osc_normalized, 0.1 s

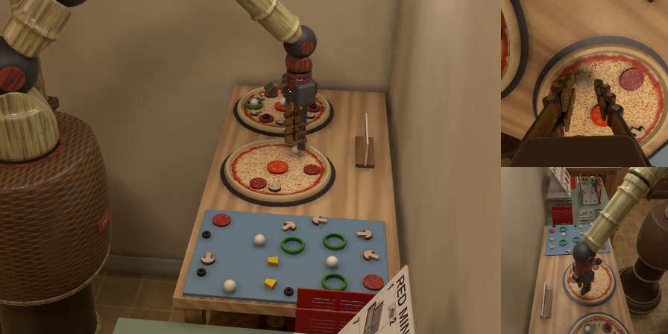R 588 411 63, 1 0 -100, 64 -77 0, 31. Base. Camera 827 -1168 1042, -19 81 -56, 97 22 0

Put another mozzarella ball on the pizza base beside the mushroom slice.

[0.041, -0.114, 0.041, 0.000, 0.000, 0.000, 0.53, 0.000, 0.000, 0.000]
